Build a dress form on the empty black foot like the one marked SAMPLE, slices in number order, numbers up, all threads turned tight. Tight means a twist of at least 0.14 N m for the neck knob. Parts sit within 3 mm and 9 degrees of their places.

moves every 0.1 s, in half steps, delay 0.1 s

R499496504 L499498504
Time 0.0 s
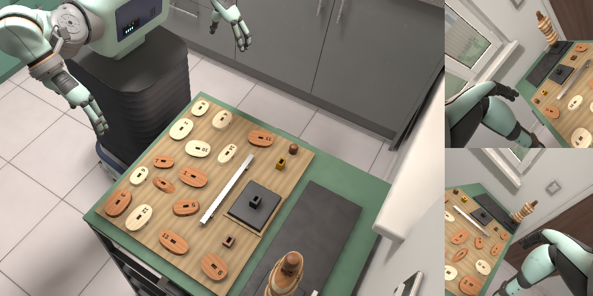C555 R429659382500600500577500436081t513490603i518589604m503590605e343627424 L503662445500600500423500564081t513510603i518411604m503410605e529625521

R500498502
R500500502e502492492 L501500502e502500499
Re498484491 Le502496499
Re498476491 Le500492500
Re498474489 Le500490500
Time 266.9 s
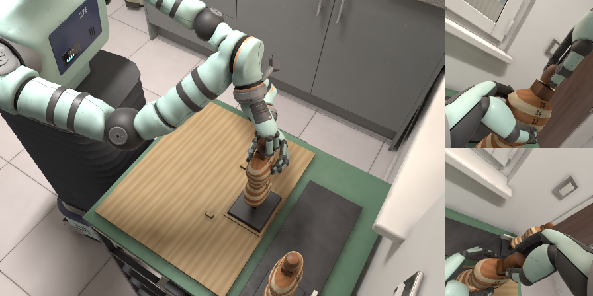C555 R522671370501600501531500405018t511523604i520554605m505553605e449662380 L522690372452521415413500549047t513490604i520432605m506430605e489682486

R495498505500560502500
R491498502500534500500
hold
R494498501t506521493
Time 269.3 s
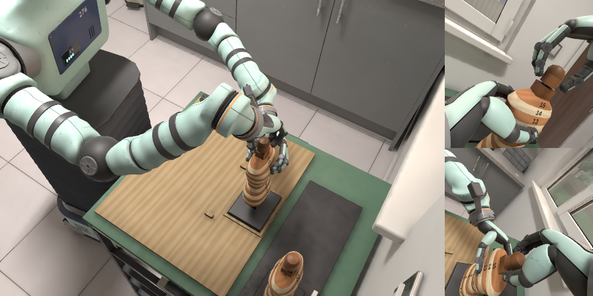C555 R521671371500600500585500553032t513517605i520561605m505562605e440663360 L522690372452521415413500549047t513491604i520432605m506430605e489682486

R497496503500438498500
R497496503500468498500
R495496503498490500500 Lt498480497m500511498
hold
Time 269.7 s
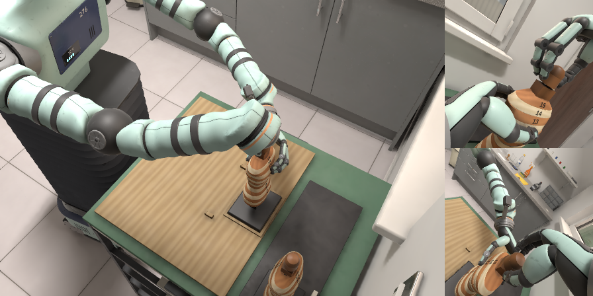C555 R521671371500600501551499586032t513517605i520561605m505562605e445650366 L522690372452521415413500549047t513491604i520432605m506430605e489682486

Li498510499
hold
Rt500506500i500495500m500495500
R496496501500502500500m500490500
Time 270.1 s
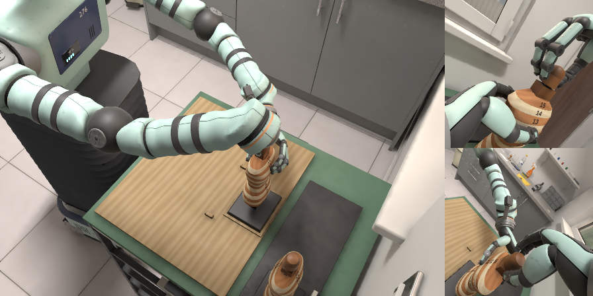C555 R521671371500600500551500586032t513517605i520561605m505562605e445650366 L522690372452521415413500549047t513491604i520432605m507431605e489682487

Rt500506500i500495500m500495500
R496498501500502500500t500506500i500495500m500495500
Rt500500499i500495500m500501500
R495498503500502500500t500506498i499498499m500496498
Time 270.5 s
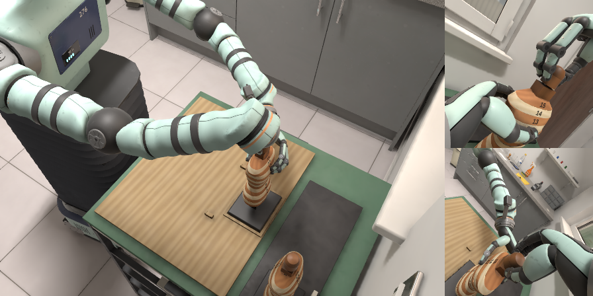C555 R521670371500600500552500585021t513522605i520556606m506556606e445650366 L522690372452521415413500549047t513491604i520432605m507431605e489682486

Rt502518494i499493497m499491496
R496498501500502500500t502524491i498491496m499488495
Ri499490497
Rt502522492i498489497
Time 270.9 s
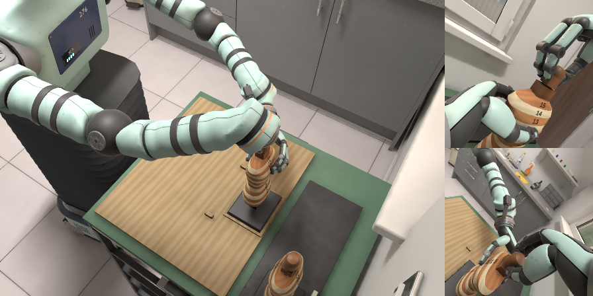C555 R521671371500600500553500585018t513524604i520555605m505554605e445651366 L522690372452521415413500549047t513491604i520432605m507431605e489682487

Rt502522492m500488496
Rt502523491m500488495
Ri498488496
R496498501500512500500
R496498501500534500500
R496498501500558500500t503525490m500487494
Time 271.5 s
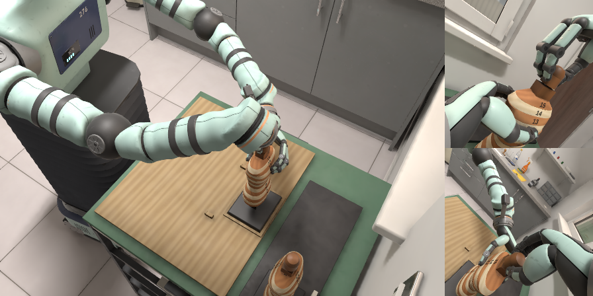C555 R521671371500600500559500580018t512524604i520555605m505554605e444653365 L522690372452521415413500549047t513491604i520432605m507431605e489682486

R496498501500582500500t504527489i498487496m500486494e473558473
R498498501500596500500
R498498501500598500500t504526489
R497498503500598500500t504525490i498488496m499487494e496516501
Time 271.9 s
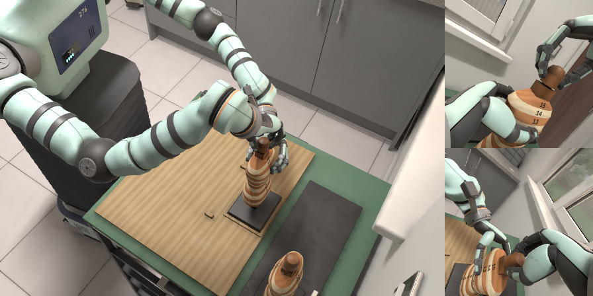C555 R521671371500600500596500529018t512524604i520554605m506554605e438665358 L522690372452521415413500549047t513491604i520432605m507431605e489682487

R500498502500598500500
R500498502502600500500t504523491i498489496m499488495
R498498501500600500500
R500498502500598500500
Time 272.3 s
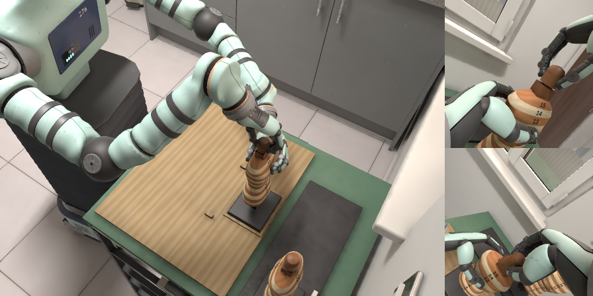C555 R521671371500600501589500454018t512524604i520555605m505554605e439666360 L522690372452521415413500549047t513491604i520432605m507430605e489682486

R500498502500598500500
R498498501500600502500
R498496501500600502500
R497496503498592501500e536450601
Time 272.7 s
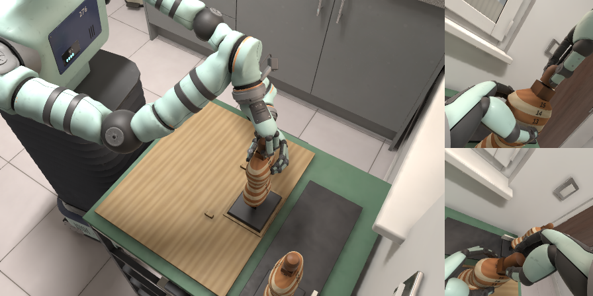C555 R521671371501600501533501405018t512524604i520554605m505554605e447662374 L522690372452521415413500549047t513490604i520432605m507430605e489682486

R495498505498574501500t503525490
R493498504498550501500
R491498502500522502500
hold
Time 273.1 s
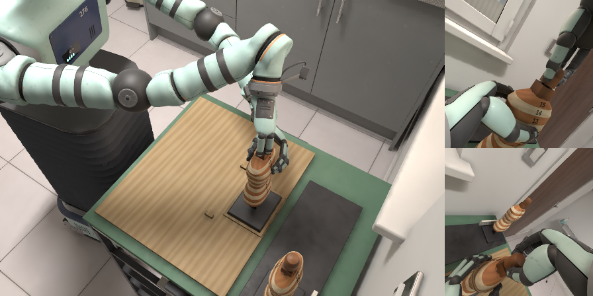C555 R522671371500600500484500401018t511524604i520554605m505554605e453649391 L522690372452521415413500549047t514490605i520431605m507430605e489682486

R494498501500500500500
hold
hold
Rt503514496i499494498m500493497
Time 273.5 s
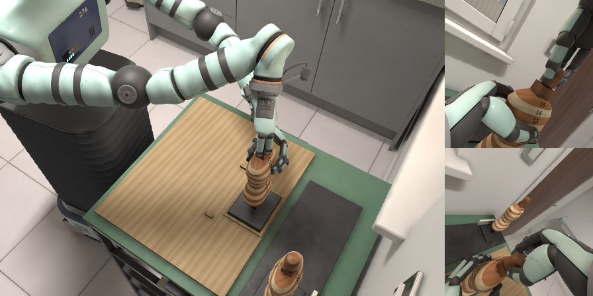C555 R522671371500600500484499401017t511524604i520554605m505554605e453648392 L522690372452521415413500549047t514490605i520431605m507430605e489682486

R494498501500494500500t500501500i500499500m500499500
R494498501500474500500t500499500i500501500m500501500e495550495
R492498500500450500500t500499500i500502500m500502500
R492498498500428498500t500499500i500502500m500502500e478572435
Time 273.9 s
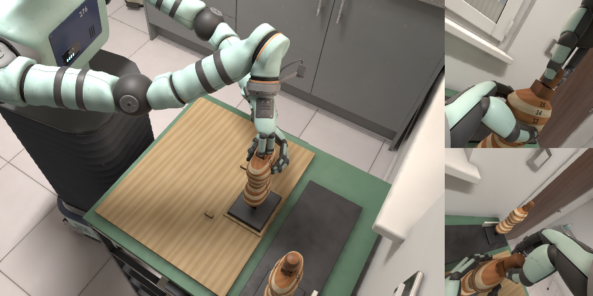C555 R522671371500600500498500400021t511522604i520555605m504555605e453653391 L522690372452521415413500549047t514490605i520431605m507430605e489682486

R494498499500408500500t500498500i500503500m500502500e467552404
R494500501500400502500t500495499i500505500m500505500
R494500501501398502500t501495500
R496498501501398502500t501497500m501504500
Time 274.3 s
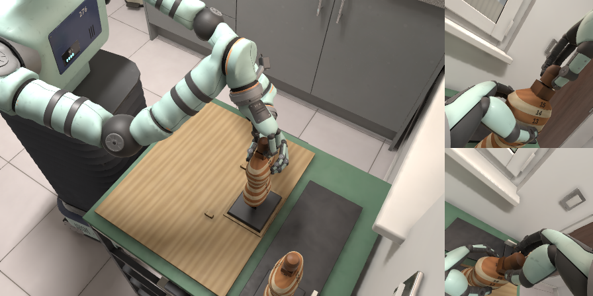C555 R521671371500600499562499422028t511518604i520559605m505559605e446666374 L522690372452521415413500549047t514490605i520432605m507430605e489682486

R498498501502398500500
R498498500502400500500
R498496500502400499500t501501500
R498496500504400499500 Lt498481497i500510499m499512497
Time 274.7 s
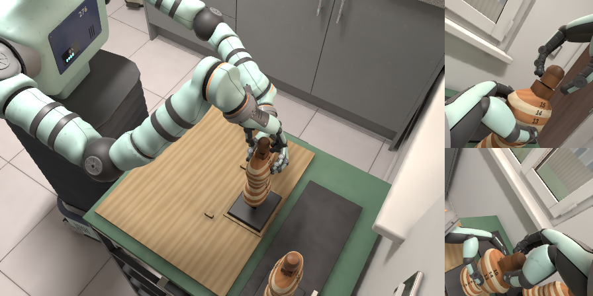C555 R521671371499600499599500488032t512516604i520561605m505562605e439668361 L522690372452521415413500549047t514490605i520432605m507430605e489682486

R498496500502400500500
R498496500502400500500
R500496500502402500500
R500496502500418498500
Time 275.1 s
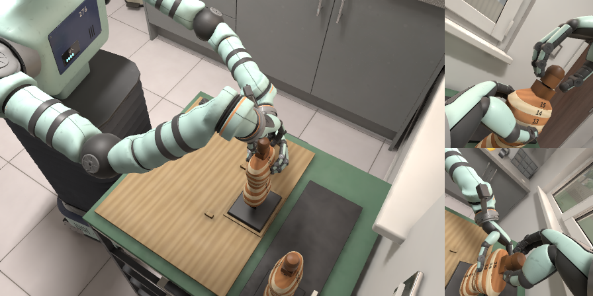C555 R521671371499600500580501560032t513517604i520561605m505562605e440663360 L522691372452521415413500549047t514491605i521432605m506430605e489682486

R497496503500438498500
R495496503500468500500
R495496503498490500500
hold
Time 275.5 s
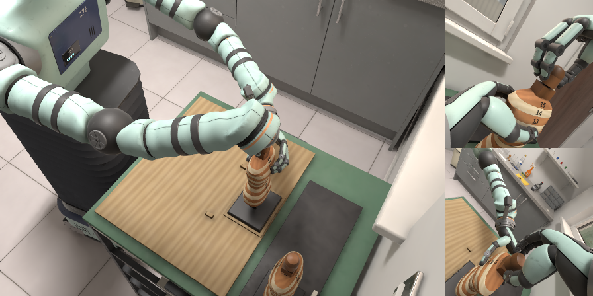C555 R521671371500600500551500586032t513517604i520561605m505562605e445651366 L522691372452521415413500549047t514491605i521432605m506430605e489682486

hold
R498498500500502500500t500501500m500499500
Rt500506500i500495500m500495500 Lt497482497i499509499m499511498
R496498501500502500500t500510500i500491500
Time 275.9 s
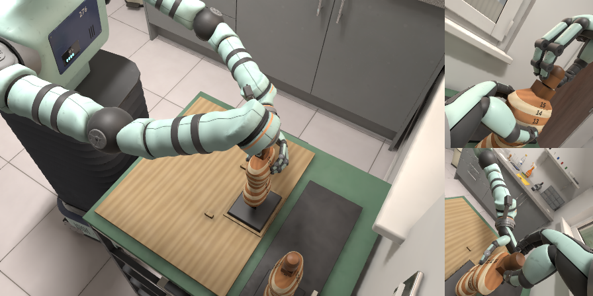C555 R521671371500600500551500586031t513518604i520561605m505561605e445650366 L522691372452521415413500549047t514491605i521432605m506430605e489682486

Rt500504500m500495500
R496496501500502500500i500497500m500495500
Rt500498500i500502500m500495500
R495498503500502500500t501512497i499495499m500495498
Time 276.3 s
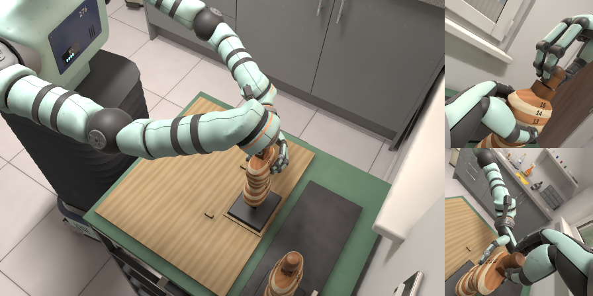C555 R521671371500600500552500585022t512521605i520556605m505556606e445651366 L522691372452521415413500549047t514491604i521432605m506430605e489682486

Rt502524492i498489497m499491496
R496498501500502500500t502522493i499489497m499493496
Rt502521493m499492496
Rt503522492i499488496m500491496
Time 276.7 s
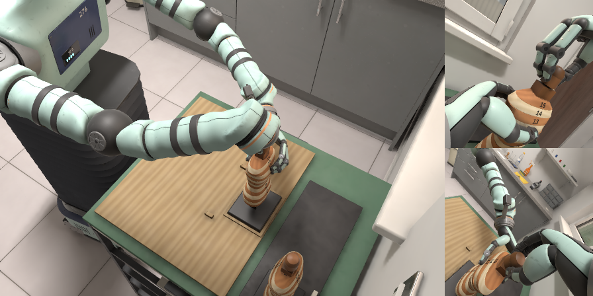C555 R521671371500600500553500584018t512524604i520555605m505554605e445651366 L522690372452521415413500549047t514491604i521432605m506431605e489682486

hold
R497498503500504500500
R498498501500524500500t503521492
R496498501500548500500
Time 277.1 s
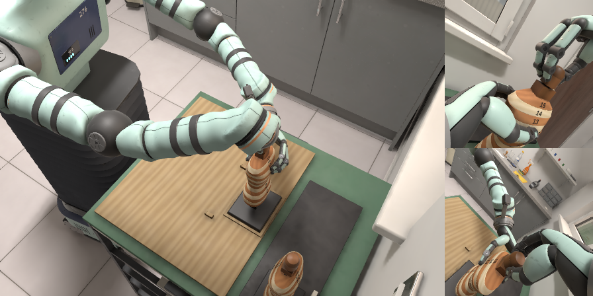C555 R522671371500600500557500582018t512524604i521555605m505554605e445652366 L522690372452521415413500549047t513491604i521432605m506431605e489682487

R496498501500574500500e475564474
R496498501500592500500t504524491i497487496m500490496
R498498501500596500500t504526489i497486495m500489495
R498498501500598500500t505527489
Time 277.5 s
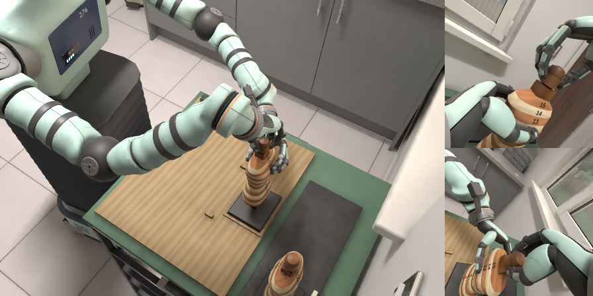C555 R521671371500600500593500536017t511525604i521555605m505554605e439665359 L522690372452521415413500549047t513491604i521432605m506430605e489682487

R499498504500598500500t505526489e502510509
R499498504500598500500
R500498502500600500500t505525490
R500498502500600500500
